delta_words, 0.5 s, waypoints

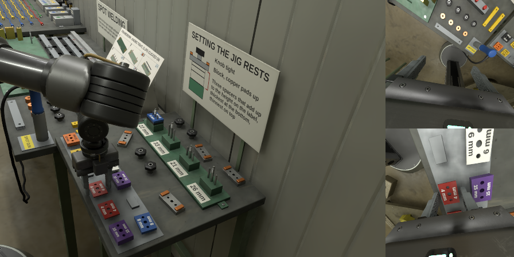R -200 661 704, 0 100 0, 84 0 54, 50. L -630 333 1094, 0 100 0, 79 0 -61, 110. Base. Camera 683, 5 53 84, 100 -10 0

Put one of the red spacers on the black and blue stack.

R right 0 close 22 L right 0 B500500500
